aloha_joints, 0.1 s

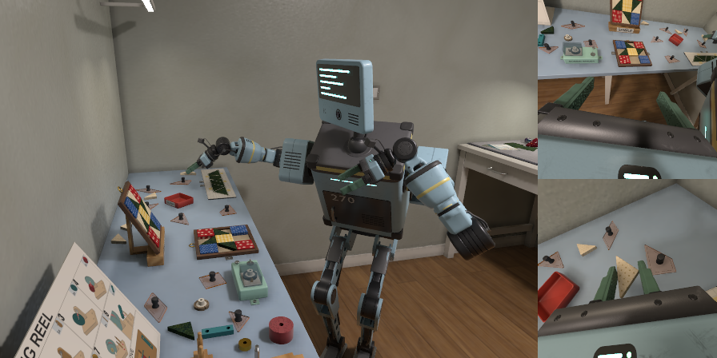R joints -37 29 94 105 -116 53 18, 80 -832 91, 38 -72 -58, -89 -45 -1, 37. L joints 108 28 -34 136 -96 85 29, 391 18 249, 27 -80 -54, -94 -34 3, 110. Torso joints 254. Base. Camera 1517 314 637, -85 -42 -31, -45 90 0
[1.883, 0.483, -0.587, 2.377, -1.684, 1.479, 0.514, 1.00, -0.647, 0.512, 1.649, 1.832, -2.028, 0.927, 0.322, 0.33, 0.254, 0.000, 0.000, 0.000]

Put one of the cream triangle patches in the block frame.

[1.882, 0.483, -0.587, 2.376, -1.684, 1.478, 0.513, 1.00, -0.647, 0.512, 1.649, 1.833, -2.028, 0.928, 0.322, 0.28, 0.254, 0.014, 0.034, 0.021]
